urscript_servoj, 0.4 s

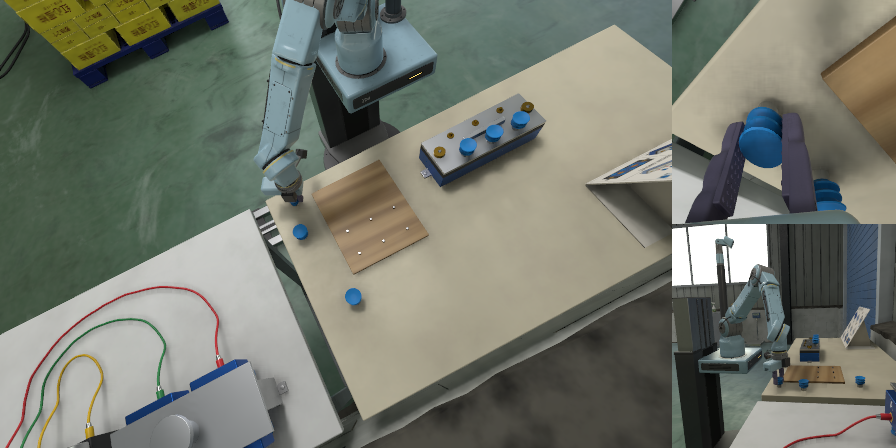R joints 33 46 -19 101 13 43 -48, 427 -379 29, 1 0 -100, 49 87 0, 27. Torso joints 540. Base. Camera 899 -348 837, -40 3 -92, 42 90 -15
servoj([0.5761, 0.7974, -0.3325, 1.7663, 0.2196, 0.7450, -0.8318])
rq_move(161)
set_torso([0.540])
set_base([0.000, 0.000, 0.0000])

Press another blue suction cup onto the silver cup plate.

servoj([0.5751, 0.7970, -0.3331, 1.7678, 0.2204, 0.7419, -0.8308])
rq_move(173)
set_base([0.000, 0.000, 0.0004])
